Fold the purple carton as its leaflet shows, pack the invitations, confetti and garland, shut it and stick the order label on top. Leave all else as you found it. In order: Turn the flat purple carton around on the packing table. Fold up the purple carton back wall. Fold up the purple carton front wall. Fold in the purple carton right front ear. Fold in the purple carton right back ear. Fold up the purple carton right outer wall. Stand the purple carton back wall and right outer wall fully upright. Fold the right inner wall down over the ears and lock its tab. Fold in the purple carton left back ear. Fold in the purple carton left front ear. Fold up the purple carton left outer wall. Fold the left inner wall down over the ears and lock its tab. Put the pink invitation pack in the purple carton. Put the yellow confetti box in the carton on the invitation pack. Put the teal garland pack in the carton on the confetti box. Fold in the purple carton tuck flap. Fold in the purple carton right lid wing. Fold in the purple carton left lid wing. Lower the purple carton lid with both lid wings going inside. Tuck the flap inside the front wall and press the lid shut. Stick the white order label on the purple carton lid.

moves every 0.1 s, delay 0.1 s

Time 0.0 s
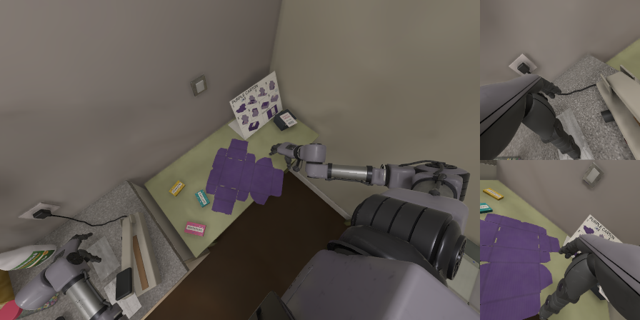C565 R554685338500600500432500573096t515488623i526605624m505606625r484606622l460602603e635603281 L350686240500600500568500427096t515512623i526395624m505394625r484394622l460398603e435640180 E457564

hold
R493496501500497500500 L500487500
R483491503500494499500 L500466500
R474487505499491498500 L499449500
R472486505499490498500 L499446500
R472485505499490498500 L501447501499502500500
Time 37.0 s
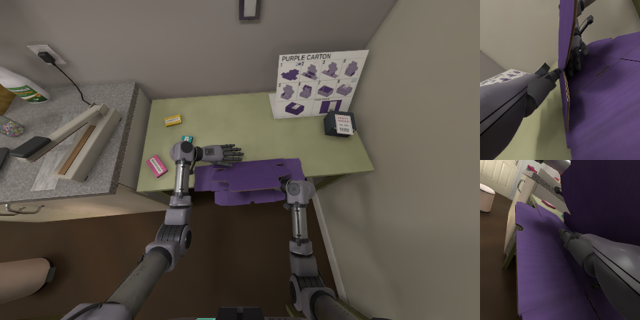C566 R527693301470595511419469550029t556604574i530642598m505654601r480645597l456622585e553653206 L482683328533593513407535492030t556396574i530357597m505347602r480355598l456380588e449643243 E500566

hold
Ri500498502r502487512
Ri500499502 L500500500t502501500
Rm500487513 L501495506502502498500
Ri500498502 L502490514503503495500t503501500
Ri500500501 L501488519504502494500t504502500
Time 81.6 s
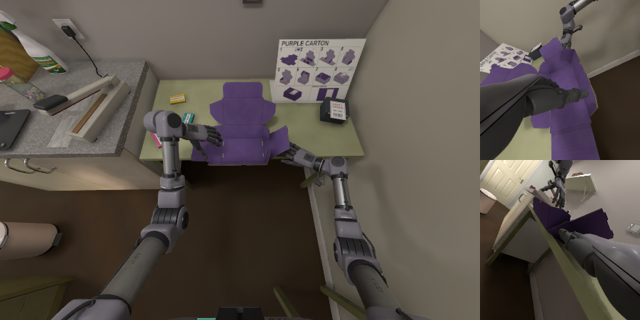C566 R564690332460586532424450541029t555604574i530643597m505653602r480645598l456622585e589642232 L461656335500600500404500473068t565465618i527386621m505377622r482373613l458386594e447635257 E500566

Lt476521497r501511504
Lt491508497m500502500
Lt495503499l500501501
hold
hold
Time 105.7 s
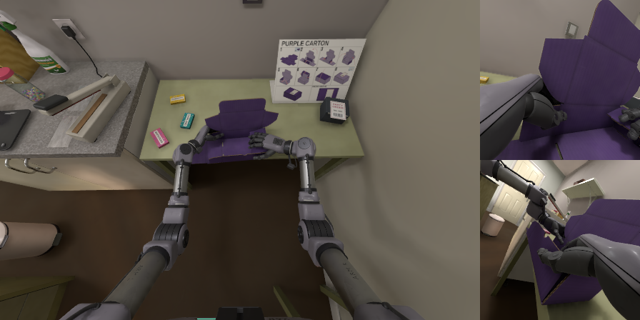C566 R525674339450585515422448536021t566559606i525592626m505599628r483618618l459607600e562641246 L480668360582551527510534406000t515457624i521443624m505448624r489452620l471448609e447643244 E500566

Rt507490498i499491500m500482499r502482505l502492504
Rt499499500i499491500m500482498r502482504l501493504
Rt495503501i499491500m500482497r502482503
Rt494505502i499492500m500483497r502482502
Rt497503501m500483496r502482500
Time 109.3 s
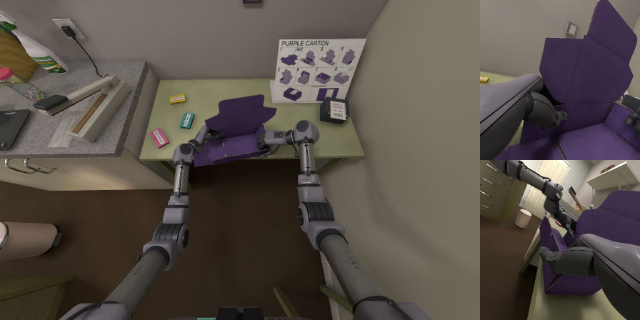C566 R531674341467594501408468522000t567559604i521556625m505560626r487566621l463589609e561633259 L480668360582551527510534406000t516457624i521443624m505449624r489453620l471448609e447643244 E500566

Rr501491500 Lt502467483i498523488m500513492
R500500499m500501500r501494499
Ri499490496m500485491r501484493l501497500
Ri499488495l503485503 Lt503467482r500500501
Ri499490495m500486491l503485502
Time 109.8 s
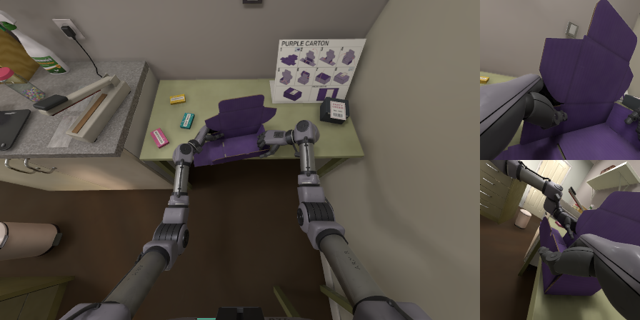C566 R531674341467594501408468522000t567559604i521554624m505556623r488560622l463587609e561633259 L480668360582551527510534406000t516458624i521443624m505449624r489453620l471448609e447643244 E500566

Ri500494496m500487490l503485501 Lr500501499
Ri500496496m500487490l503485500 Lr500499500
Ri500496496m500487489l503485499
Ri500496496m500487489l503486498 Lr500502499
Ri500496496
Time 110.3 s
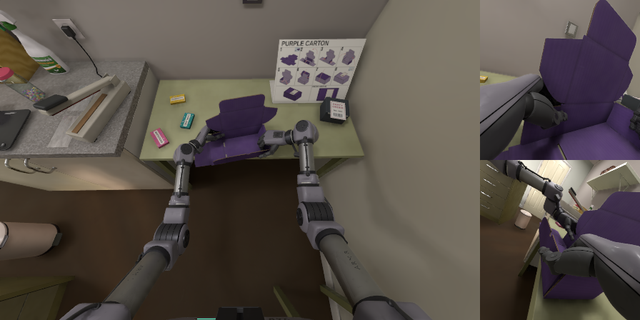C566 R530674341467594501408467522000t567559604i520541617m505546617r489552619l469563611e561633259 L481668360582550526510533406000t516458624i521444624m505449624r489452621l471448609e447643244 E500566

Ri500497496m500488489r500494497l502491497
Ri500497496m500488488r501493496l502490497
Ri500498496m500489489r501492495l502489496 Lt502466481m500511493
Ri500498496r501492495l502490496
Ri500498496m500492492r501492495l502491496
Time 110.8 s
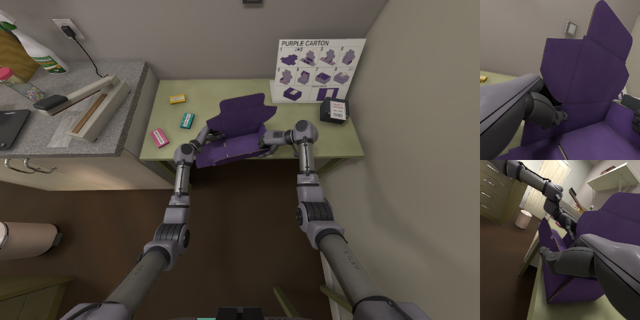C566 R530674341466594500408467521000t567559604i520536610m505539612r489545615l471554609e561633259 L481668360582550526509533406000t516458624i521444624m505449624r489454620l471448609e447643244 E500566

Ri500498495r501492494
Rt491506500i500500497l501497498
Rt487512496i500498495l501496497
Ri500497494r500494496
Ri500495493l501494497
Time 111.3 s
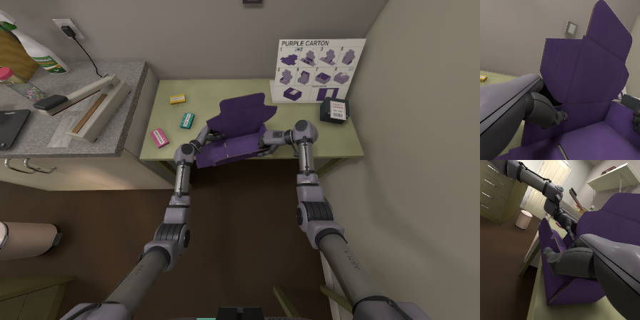C566 R530674341466594500408467521000t557567602i520534603m505538610r489543613l471552607e560633259 L481668360582550526509533406000t516458624i521444624m505449624r489454620l471448609e447643244 E500566

Ri500495492l502492496
Rt500501500i500494491l502490495
Rt501500502i500494490l502489494
Rt500500502i500494490m500494493r500494495l502489494
Ri500494490l502489495 L492498502501499501500t505461476i498519491m500508495
Ri500495490m500494494l502491497
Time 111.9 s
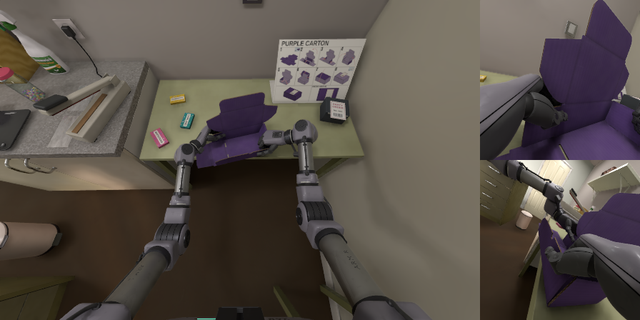C566 R529674341466594500408467520000t556568603i520530596m505535607r490540611l472548605e560632259 L482668360582550526509533406000t516458624i521444624m505449624r489454619l471448609e448643244 E500566

Rt498502498m500493493r500495497l501493498
hold
Rt499502498i500501496r500495496l499504501
Ri500502497r500494495l499506501 L492498501
R508501500l498508501
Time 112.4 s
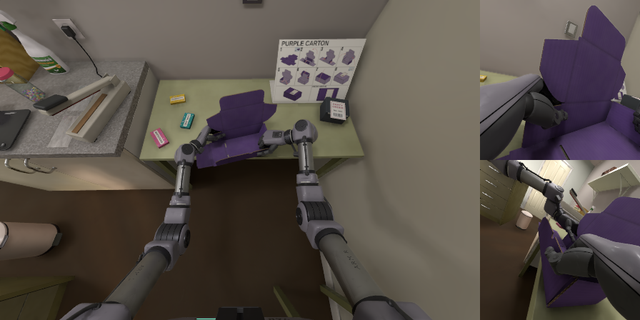C566 R529674341467594500408467520000t556568602i520531593m505534607r490539611l472548606e560632259 L481668360582550526510533406000t517457624i521442625m505449624r489454619l471448609e448643244 E500566

R509500499
R509499499i500500498l500499500
R509499499t498502499i500500497l501496499
hold
R508500499
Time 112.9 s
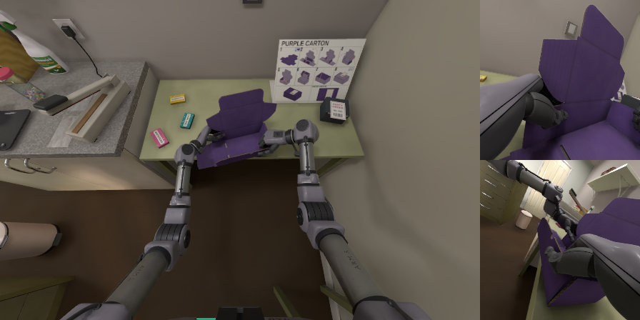C566 R530673341466594500408467521000t556568602i520533592m505535607r490540612l471551606e561633259 L482668360582550526510533406000t518457624i521442625m505449624r489454619l471448609e448643244 E500566

hold
hold
hold
Rt501500500i500502506m500513511r499514508l498511502
Ri501509510l498512503
Ri501510510m500513510r499515508l497513502
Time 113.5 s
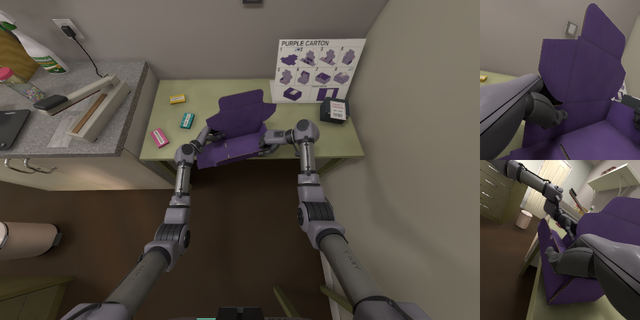C566 R531673341467594500408468521000t556568602i520537598m505541613r489548617l470557607e561633259 L481668360582550527510534406000t518457624i521442625m505449624r489454619l471448609e448643244 E500566

Rt499500500i501511509m500513508r499516506l498512501
Rt499500500i501511509m500506505r499517505l498509499
Ri501512508m500503504r499508502l499506499
Ri501513507m500500503r500497499l500498498 Lt504464478i498522490m500510495
Ri501509506m500498502r501492498l501493499
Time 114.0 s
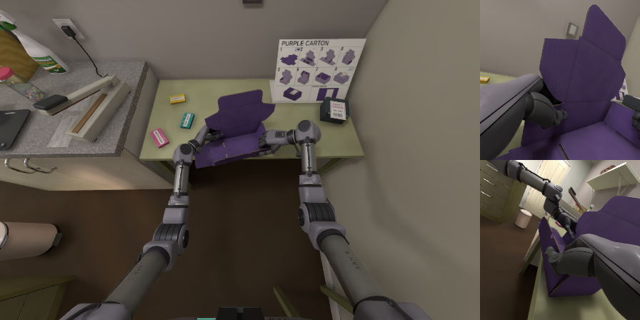C566 R532673340467594500408468522000t555568602i521555612m505555624r487568624l466573608e562633258 L480668360582551527510534406000t517456624i521442625m505449624r489454619l471448609e447643244 E500566

Ri500503504m500497502r501493499l501494499
Ri500499503m500498501
Ri500500503m500501500
Ri500501503
Ri499492500r500498499l499504499 L499500500
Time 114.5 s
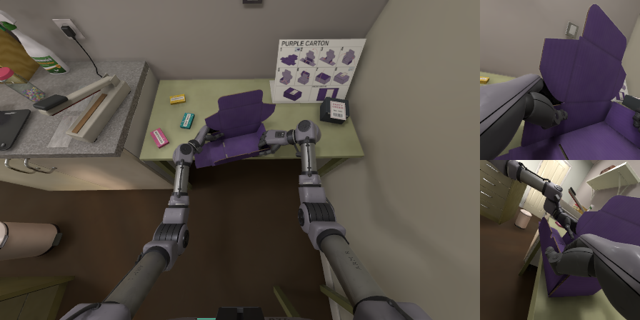C566 R532673340467594500408468522000t556568603i522561619m505554626r488561623l467570607e562633258 L480668360582551527510534406000t517456624i521442625m505449624r489454619l471448609e447643244 E500566

Ri501510504r500498498l499506499
Ri501516504r500497498l498508499
Ri501516504l499503500
Ri501516502r500496499l500498501
Ri501512501r500495499l501496501
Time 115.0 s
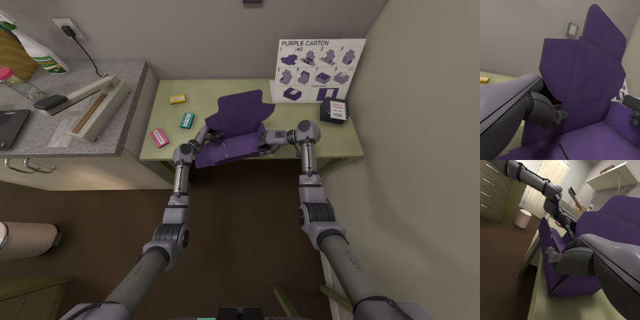C566 R532673340467594500408468522000t555568602i523574624m505555626r488561622l466577606e562633258 L479668360582551527510534406000t517456624i521442625m505449624r489454619l471448609e447643244 E500566

Ri501510501l501496501
Rr500495500
hold
hold
Rr500497499
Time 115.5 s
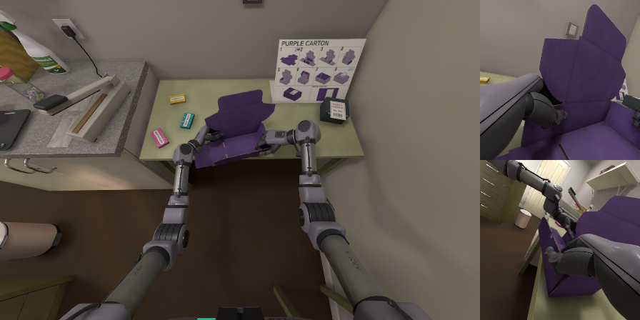C566 R532673340467594501408468522000t556568602i524587625m505555626r488559624l467572607e562633258 L480668360582551527510534406000t517456624i521442625m505449624r489454619l471448609e447643244 E500566

R500502501500499500500r500498498 L499500499501500500500
R500504503499496500500r500501498 L500500499502500501500
R500505504499494500500r500503498 L500500498503500501500
R500504505499494500500 L501500498504500501500
R500505505499494500500r500502500 L500500498504500501500
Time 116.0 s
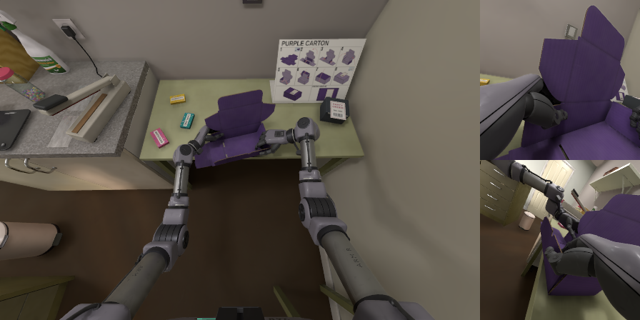C566 R532674341467594498407468517000t556568603i524587625m505555626r488561622l467572607e562630262 L479668360581550529510537408000t517456624i521442625m505449624r489454619l471448609e447643243 E500566

R500505505499493500500r500499502 L500500498504501501500
R500504504m500500499r500496502 L500499499503501501500
R500501502500498500500m500500498r501492501
Rm500499498
Rr501494499
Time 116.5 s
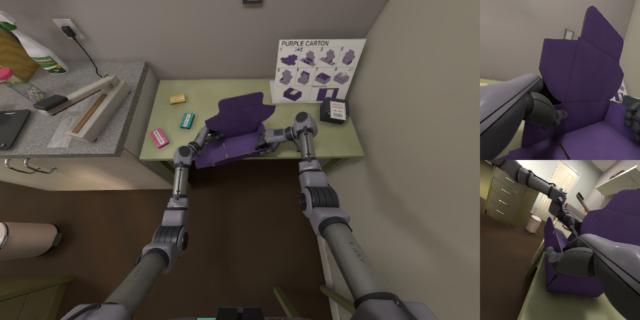C566 R532676343467594494406467510000t556568603i524587625m505555625r488559624l467572607e562623269 L480668359581550531509541409000t517456624i521441625m505449624r489454619l471448609e446644242 E500566

Rm500500501r500496497
Rt486510491m500490493r501492496
Rt485512488m500490493r501491496
Rt488510489
Rt496504495m500496495r500494497 L500500500
Rt499500500m500497496r500494496
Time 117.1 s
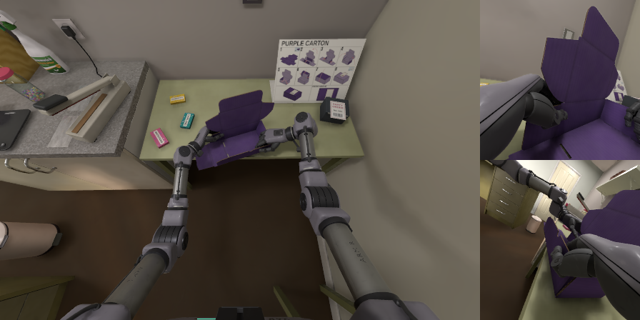C566 R532676343467594494406468510000t543577594i524587625m505545618r489551621l467572607e562623269 L480668359581550531509541409000t517456624i521441625m505449624r489454619l471448609e446644242 E500566

Rt500499501m500497495
Rm500497495r500495497
hold
Rm500500501
Rm500501504r500496497 Lt505464478r500499500
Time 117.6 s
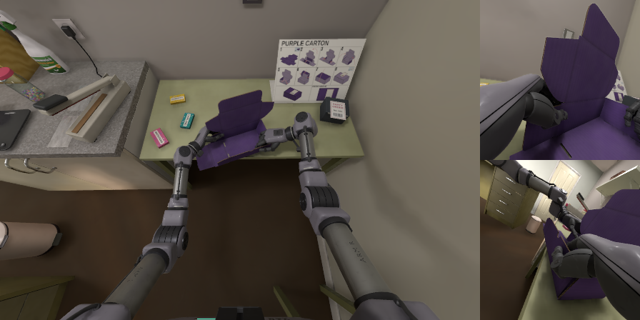C566 R532676343467594494406467510000t542576595i524587625m505542612r489548618l467572607e561623269 L480668359581550531509541409000t517456624i521441625m505449624r489454619l471448609e446644242 E500566

Rm500501504r500495496
hold
Rm500500499
Ri499486500l501494502
Ri499492502m500500498
Rt499501499i499492502l501494502
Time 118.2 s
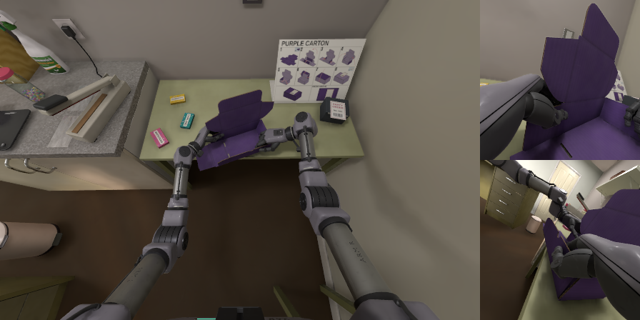C566 R532676343467594494406468510000t542576595i524584626m505543615r489547617l467571608e561623269 L480668359581550531509541409000t518456624i521442625m505449624r489453619l471448609e446644242 E500566

Ri499492501l502492500
Ri499492501r500496498l502492500
Ri499492501
Ri499492501
Rt499502498i499489499
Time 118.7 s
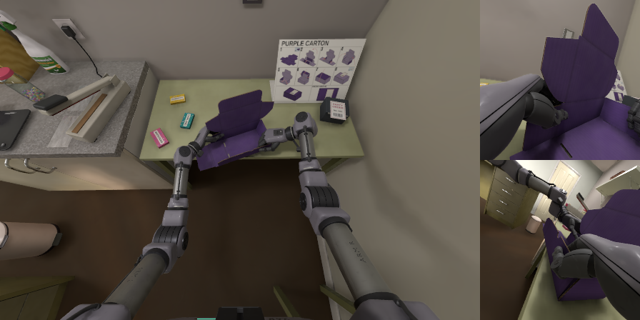C566 R532676343467594494406467510000t542575595i523575629m505543614r489547617l469559610e561623269 L480668359581550531509541409000t518456624i521442625m505449624r489453619l471448609e446644242 E500566

hold
hold
Ri499493499m500494492r501489492l503487496
Rr501489491l503486495
Rm500495493r501490492l503487495
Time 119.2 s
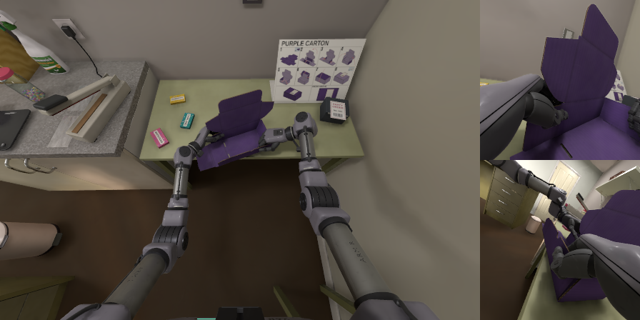C566 R532676343466594494406467510000t542575596i523571629m505540609r489544615l471553608e561623269 L480668359581550531509541409000t518456624i521442625m505449624r489453619l471448609e446644242 E500566

Ri500496499m500497494r500494495l503487494
Rt498503497m500497493r500495497l503487493
Ri500498500m500496493r500497498l503487493
Ri500499500m500496492
hold
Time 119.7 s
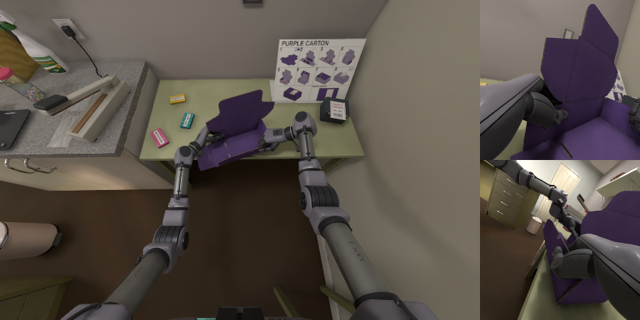C566 R531676343466594494406467508000t542575596i522569628m505537602r490540612l472547606e561622269 L480668359581550531509541409000t518456624i521442625m505449624r489453619l471448609e446644242 E500566

Rm500499498r500497498l501496497
Rm500498499r500496496
Rr500494495
Rm500496499l501495497 Lt503464478i498523489r500501500
Rm500496498
R505501500m500495497r500495496
R507500499
R509499499
R509499499
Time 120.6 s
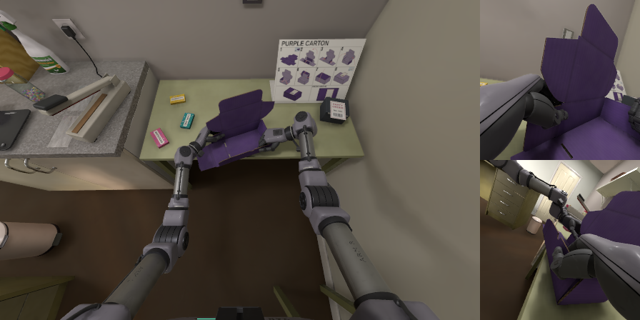C566 R532676343466594494406467508000t542575596i522569628m505536602r490538611l472547605e561623269 L481668359581550530509541409000t518457624i521442625m505450624r489454619l471448609e447644242 E500566

hold
hold
Lm500508496r500499500
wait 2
R503503495499505499500 L495499503500503501500
R499503490499509499500 L495499504500507501500
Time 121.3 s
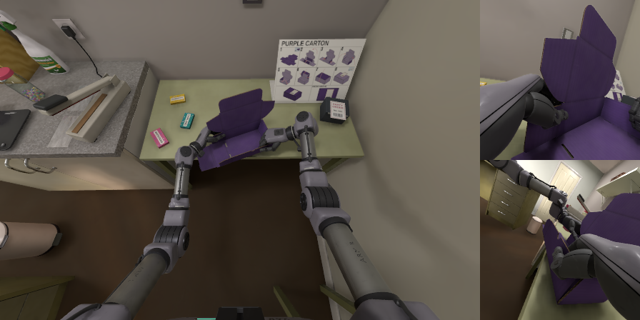C566 R532675342467594494406467508000t542575596i522569628m505536602r490538611l472547605e562623269 L481668359581550530509541409000t518457624i521442625m505450624r489454619l471448609e447644242 E500566

R496504486500511500500 L495499505501509501500
R495503486500511500500 L495499505501509501500
R495503487499511500500 L497499506500510500500
R494502487499511500500 L498498506500510500500
R493502487500511500500 L498499505500509501500
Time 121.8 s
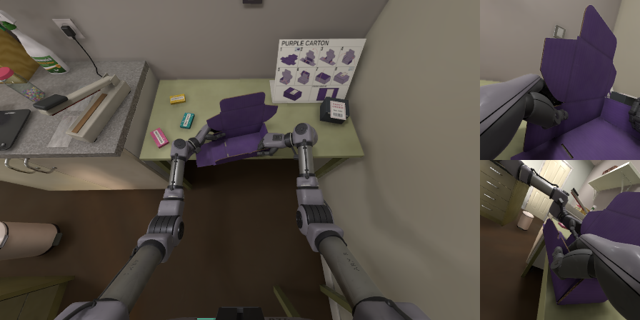C566 R529676337466594499408467522000t542575596i522569628m505535602r490538611l472546605e560635256 L482668360585550518496541409000t518457624i521442625m505450624r489453619l471448609e442639251 E500566

R494502486500511500500 L499499504500509501500
R495502486499511499500 L501499504500510501500
R495501487499511499500 L501499505501510500500t503465479r500501500
R494501487499511500500 L500500506501510500500
R495501488500511500500 L500499504500509500500
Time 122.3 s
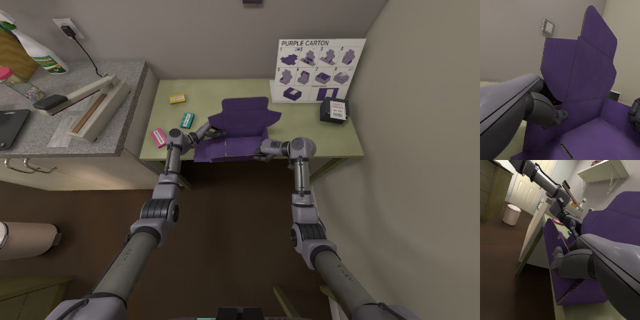C566 R526676331467594505413467537000t542575596i522568628m505534602r490537610l472546604e556643243 L483668362587550504480541411000t518457624i521442625m505450624r489454619l471448609e440629263 E500566

R498501492 L499497502500506501500
R500501496
R502501498499502499500i500498500m500502498
R502501499m500504498l501496497
Rm500505499
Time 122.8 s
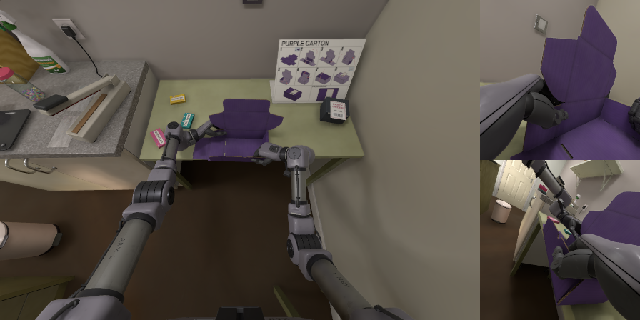C566 R524676328467594508417467545000t542575596i522568628m505535601r490537610l472546604e553646236 L484668362587550496473541413000t518457624i521442625m505450624r489454619l471448609e439619273 E500566

Rt498492510i501508500m500507509r499508507l498510504
Rt496471522i501512500m500506508r499513509l497513505
Rt496473519i501513500m500504507r499515508l497514504
Rt498470515i501511500m500503505r499516507l497514503
Rt499462511i500502499m500501505r499511505l497514502
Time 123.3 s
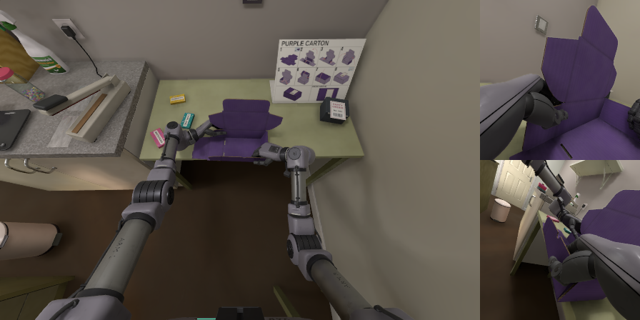C566 R525676328468594508417468546000t539554614i523579628m505543608r489549619l470558609e553646236 L483668363586550497473541413000t518456624i521442625m505450624r489454619l471448609e439618273 E500566

Rt500462507i500496500m500501504r500501503l499504501
Rt499470503i499494500m500500504r501494500l501496499
Rm500500504r501493498l502492499
Rm500500504
Rm500502504r500498499
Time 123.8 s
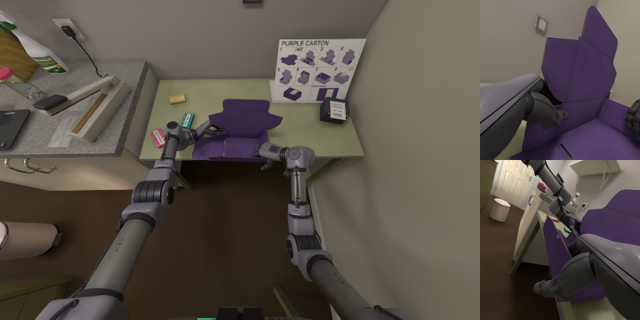C566 R525676328468594508417468546039t538508624i523578628m505546616r489554623l468564610e553646236 L483668363586550497473541413000t518457624i521442625m505450624r489454619l471448609e439618273 E500566

Rm500504505r500497498
Rm500506505r500495498
Rr500494498l500499499
hold
Lt502465479r500499500
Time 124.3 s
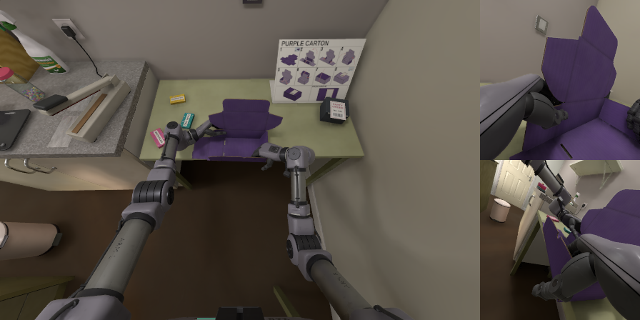C566 R524676328468594508417468546044t538506624i523578628m505552623r489551621l469561609e553646236 L483668363586550497473541413000t518457624i521442625m505450624r489454619l471448609e439618273 E500566

Rr500499500l500500501
Rr500501500
Rt481491501r500503501
Rr500504501
Rt481494500r500504500
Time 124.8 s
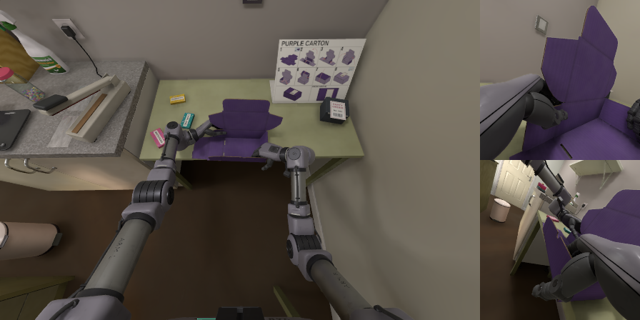C566 R524676328468594508417468546046t534504625i523578628m505552623r489551622l469561610e553646236 L483668363586550497473541413000t518457624i521442625m505450624r489453619l471448609e439618273 E500566

Rl500500499
Rr500499500
Rr500498500
Rr500497500l500499499
Rr500497499
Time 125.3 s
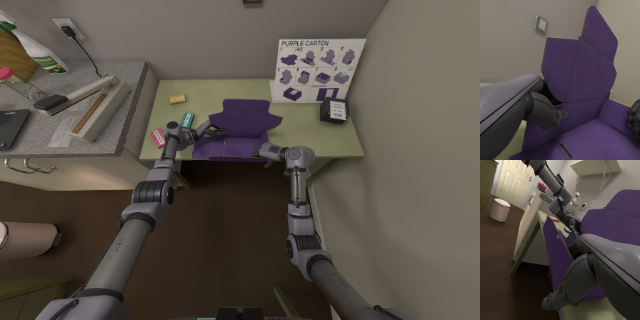C566 R524676328468594508417468546052t515498625i523578628m505552623r489554622l469562609e553646236 L483668363586550497473541413000t518457624i521442625m505450624r489453619l471448609e439618273 E500566

Rr500496499
Rr500495498l500499501
Rr500495498l500498501
Rl500500501
Rr500498499
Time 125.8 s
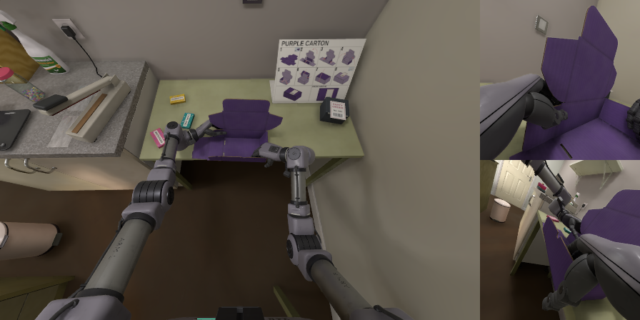C566 R524676328468594508417468546052t515498625i523578628m505552623r489550621l469561609e553646236 L483668363586550497473541413000t518457624i521442625m505450624r489453619l471448609e439618273 E500566

Rr500500499
R501500502498499499500r500501500
R502499507495496498500r500503501
R502497511493494496500r500503501
R502497513493493495500r500502501
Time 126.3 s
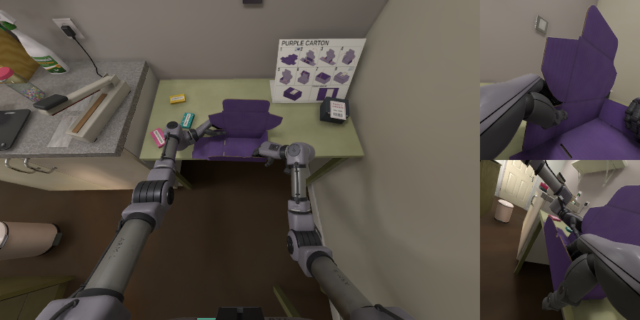C566 R525676329469595502415471544052t515498625i523578628m505552623r489552622l469561610e554645239 L483668363586550497473541413000t518457624i521442625m505450624r489453619l471448609e439618273 E500566

R502498512492493495500
R503499512492493495500r500498500
R503498512492493496500r500495499
R502498512493493496500r501493498
R503499513493493496500r501492497
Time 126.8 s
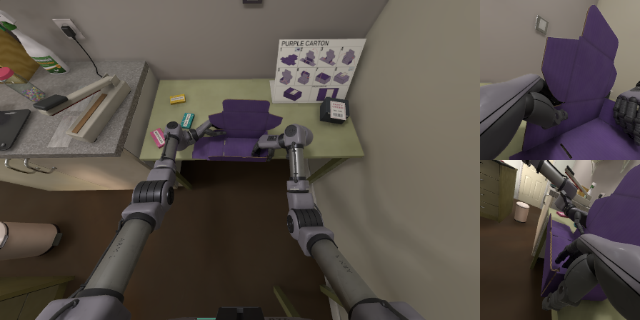C566 R526675334477596485408484536052t515498625i523578628m505552623r489552622l469561610e553636254 L483668363586550497473541413000t518456624i521442625m505450624r489453619l471448609e439618273 E500566

R504499514492493497500r500494497
R504499512494494499500r500498497
Rr500502499
Rr499506500
Rr499509503
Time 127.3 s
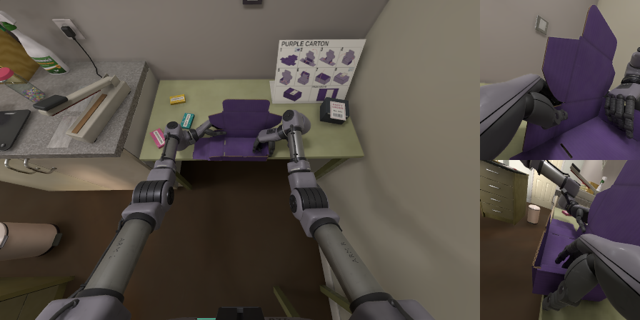C566 R528675339482595475405490528052t515498625i523578628m505552623r489549620l469561610e554624268 L483668363587550497473541413000t518457624i521442625m505450624r489453619l471448609e439618273 E500566

Rr499509504
Rr500504503
Rr500497501
Rr501494499l500500499
R503500500500498500500r501493498
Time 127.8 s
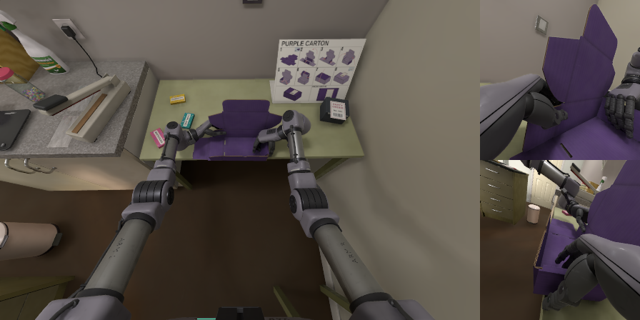C566 R528675339482595475405490528052t515498625i523578628m505552624r488557624l469561610e554624268 L483668363587550497473541413000t518457624i521442625m505450624r489453619l471448609e439618273 E500566

R505500500500496500500r501491496
R507499500500495500500r501489494
R506499500500495500500r501490494l500500501
hold
R503500500r501493496
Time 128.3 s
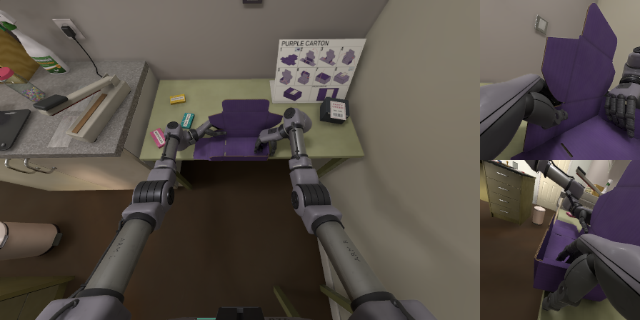C566 R530675339484595474403489521052t515498625i523578628m505552624r489550621l469562609e555621270 L483668363587550497473541413000t518457624i521442625m505450624r489453619l471448609e439618273 E500566

Rr500494497
Rr500496498 Lt502466480m500509495r500501500
Rt500510500i500502499m500492494r500499498l502492499
Rt500526500i498483497m500486490r500500499l503486496
Rt498529501m500487491r500500499l503486495
Rt499526500i498483496m500492493r501489493l503487495
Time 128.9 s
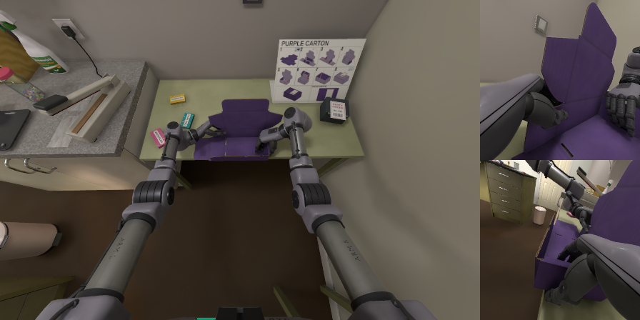C566 R530675339484595474403489521030t515513625i522569627m505547619r489551620l471553608e555621271 L484668363587550496473541413000t518457624i521442625m505450624r489454619l471448609e439618273 E500566

Rt498526498i499484494m500487489r501486492l503487494
Rt498533494i499484494r501486491l503487494
R500499501500501500500t498536491i499485493m500490492r501487490l502488493
Rt498537490i499489493r501487490l502488493
R500499502t499539489i499493494
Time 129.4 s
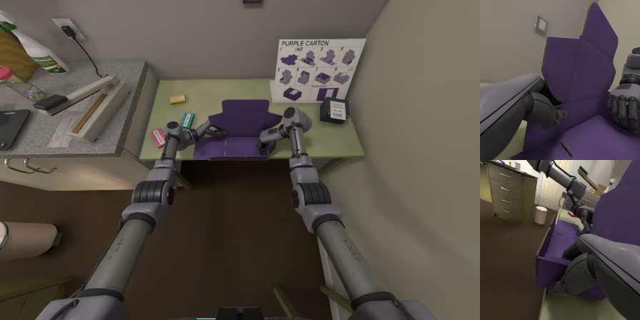C566 R531675338485595472403490520008t512520627i520544618m505542615r489544615l472547606e555620271 L483668363587550497473541413000t518456624i521442625m505449624r489454619l471448609e439618273 E500566

Rt499540488i500495495
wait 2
Rt506531494i500494494
R500501502t508539489
R501503502t508541487
R501505502t505542487
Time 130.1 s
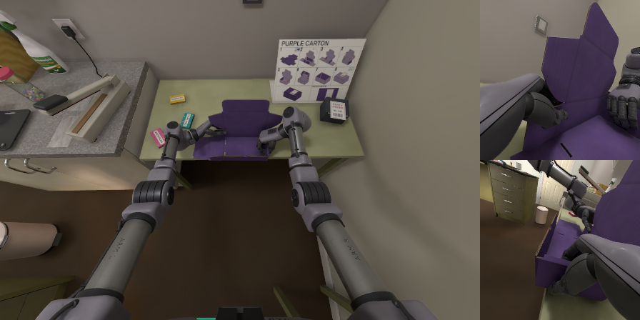C566 R530676338485595472402491519006t514519627i520540613m505541615r490543615l472546605e554620272 L483668363587550497473541413000t518456624i521442625m505449624r489454619l471448609e439618273 E500566

R501506502t504542486
R501505502t503542486
R501505502
hold
hold
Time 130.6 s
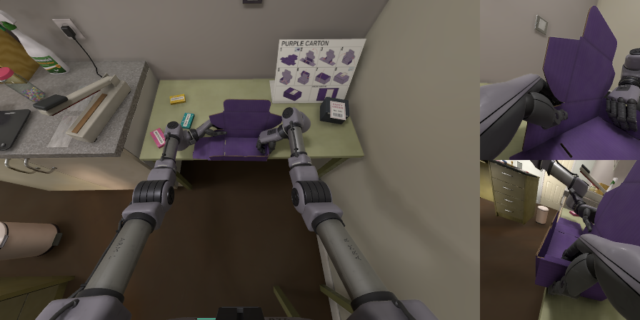C566 R530677338486595472402491519006t514520626i520539612m505541615r490543615l472546605e554619272 L484668363587550497473541413000t518456624i521441625m505449624r489454619l471448609e439618273 E500566

Rt503508499i500504504m500506506r499507505l499507503
Rt516484497i500505505m500508507r499509506l498510504
Rt516483497i500505505m500510507r499511506l498511504
Rt516486497i500504504m500507506r499509505l498508503
Rt517494496i500503503m500500501r499507504l499503502
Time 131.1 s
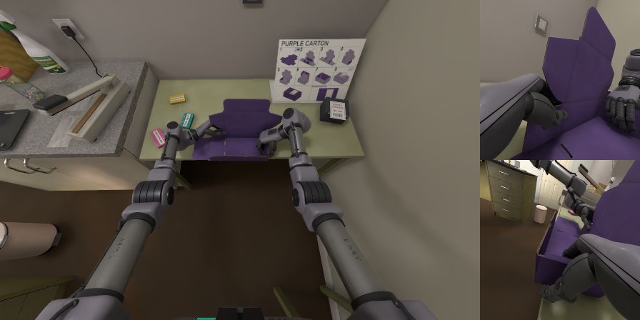C566 R531677339485595473403491521026t528507624i520545617m505550622r489549619l470556609e555619272 L483668363587550497473541413000t518457624i521442625m505450624r489454619l471448609e439618273 E500566

Rt517498497m500496498r500505504l500498500
Rt517498496m500495497r500503503
Rt517499495i500499500m500497498r500502503l501497499
Rt517500494r500501502
Rt517501493r500501500
